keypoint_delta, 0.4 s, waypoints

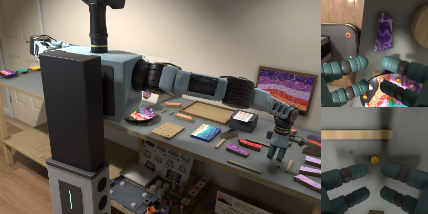R 506 624 983, 0 100 -1, -56 -1 -83, 14, tips 19 -15 109, 19 15 109, -19 15 109, -19 -14 109. L -287 522 1429, 0 100 0, 41 0 91, 14, tips 19 15 109, 19 -15 109, -19 -15 109, -19 15 109. Base. Camera 649, 1 38 93, 100 -4 0

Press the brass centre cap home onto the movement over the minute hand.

R498527501498501495503501503t500500500i500499500m500500500r500500500 L500500500502500505498500497t500500500i500500500m500500500r500500500 B500500500
